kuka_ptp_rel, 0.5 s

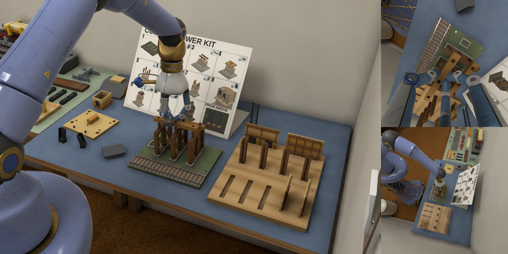R joints -2 52 -7 77 4 57 -6, 600 -36 125, -9 -3 -100, 100 1 -9, 10, tips 0 -17 147, 7 8 144, -8 8 144. Torso joints 573. Base. Camera -232 -472 733, 76 34 -56, 42 -91 1

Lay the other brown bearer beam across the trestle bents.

PTP_REL {A1 0.13, A2 1.63, A3 0.11, A4 -1.45, A5 0.20, A6 0.61, A7 0.25}
GRIP(0.0)
